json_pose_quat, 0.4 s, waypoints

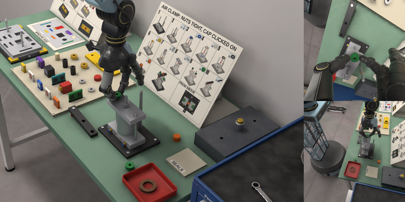R 623 -141 155, 0 0 -100, 92 40 0, 25, tips 0 -24 175, 30 104 173, 0 25 177, -30 95 176. Base. Camera -7 -1116 981, 50 63 -60, 80 -60 4
{"arm": {"position": [0.623, -0.141, 0.155], "rotation": [0.001, 0.550, 0.835, -0.001], "gripper": 0.025, "thumb": [0.000, -0.024, 0.175], "index": [0.030, 0.104, 0.173], "middle": [0.000, 0.025, 0.177], "ring": [-0.030, 0.095, 0.176]}, "base": [0.000, 0.000, 0.000]}

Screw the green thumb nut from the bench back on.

{"arm": {"rotation": [0.000, 0.233, 0.973, 0.000], "gripper": 0.009, "thumb": [0.000, -0.018, 0.173], "index": [0.030, 0.121, 0.161], "middle": [0.000, 0.013, 0.174], "ring": [-0.030, 0.120, 0.161]}}
